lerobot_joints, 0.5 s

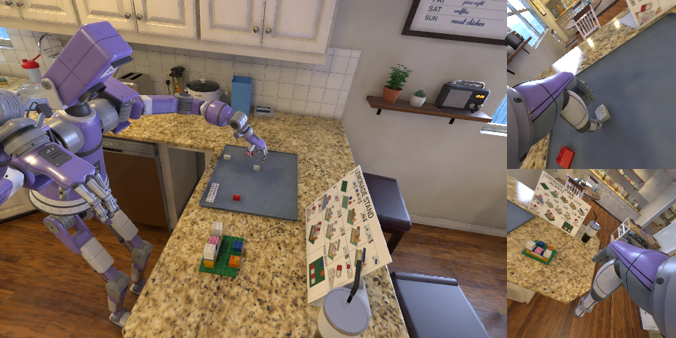R joints 105 72 -31 115 -93 113 -144, 381 -334 388, 0 0 -100, 100 0 0, 96, tips 15 -12 123, 21 106 124, 4 106 125, -13 107 122. L joints 84 64 -69 77 64 -53 29, 587 436 61, 0 0 -100, -98 -19 1, 40, tips 15 -19 124, 24 -74 125, 6 -75 126, -10 -40 66. Torso joints 484. Base. Camera 782 -641 782, -15 80 -58, 97 24 8
{"right_j1.pos": 105.1, "right_j2.pos": 71.8, "right_j3.pos": -30.8, "right_j4.pos": 115.1, "right_j5.pos": -92.8, "right_j6.pos": 112.5, "right_j7.pos": -143.6, "right_grip.pos": 100, "right_thumb_x.pos": 14.9, "right_thumb_y.pos": -12.1, "right_thumb_z.pos": 123.1, "right_index_x.pos": 21.1, "right_index_y.pos": 105.7, "right_index_z.pos": 124.2, "right_middle_x.pos": 4.0, "right_middle_y.pos": 106.3, "right_middle_z.pos": 125.3, "right_ring_x.pos": -12.5, "right_ring_y.pos": 106.7, "right_ring_z.pos": 121.6, "left_j1.pos": 84.3, "left_j2.pos": 64.0, "left_j3.pos": -68.9, "left_j4.pos": 77.1, "left_j5.pos": 63.5, "left_j6.pos": -52.9, "left_j7.pos": 28.5, "left_grip.pos": 42, "left_thumb_x.pos": 14.9, "left_thumb_y.pos": -19.0, "left_thumb_z.pos": 124.1, "left_index_x.pos": 23.8, "left_index_y.pos": -74.2, "left_index_z.pos": 125.4, "left_middle_x.pos": 6.3, "left_middle_y.pos": -74.6, "left_middle_z.pos": 125.7, "left_ring_x.pos": -9.9, "left_ring_y.pos": -40.3, "left_ring_z.pos": 66.1, "t1.pos": 483.6, "forward.pos": 0.0, "left.pos": 0.0, "turn_left.pos": 0.0}

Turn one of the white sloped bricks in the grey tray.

{"right_j1.pos": 104.9, "right_j2.pos": 71.9, "right_j3.pos": -30.8, "right_j4.pos": 115.2, "right_j5.pos": -92.9, "right_j6.pos": 112.4, "right_j7.pos": -143.6, "right_grip.pos": 100, "right_thumb_x.pos": 14.9, "right_thumb_y.pos": -12.0, "right_thumb_z.pos": 123.1, "right_index_x.pos": 21.1, "right_index_y.pos": 105.6, "right_index_z.pos": 124.2, "right_middle_x.pos": 3.9, "right_middle_y.pos": 106.3, "right_middle_z.pos": 125.3, "right_ring_x.pos": -12.6, "right_ring_y.pos": 106.7, "right_ring_z.pos": 121.6, "left_j1.pos": 81.0, "left_j2.pos": 60.9, "left_j3.pos": -70.2, "left_j4.pos": 72.4, "left_j5.pos": 62.2, "left_j6.pos": -47.6, "left_j7.pos": 28.7, "left_grip.pos": 42, "left_thumb_x.pos": 14.9, "left_thumb_y.pos": -18.6, "left_thumb_z.pos": 124.1, "left_index_x.pos": 23.8, "left_index_y.pos": -73.8, "left_index_z.pos": 125.4, "left_middle_x.pos": 6.3, "left_middle_y.pos": -74.5, "left_middle_z.pos": 125.7, "left_ring_x.pos": -9.9, "left_ring_y.pos": -40.4, "left_ring_z.pos": 65.6, "t1.pos": 484.0, "forward.pos": 0.1, "left.pos": 0.1, "turn_left.pos": 0.0}
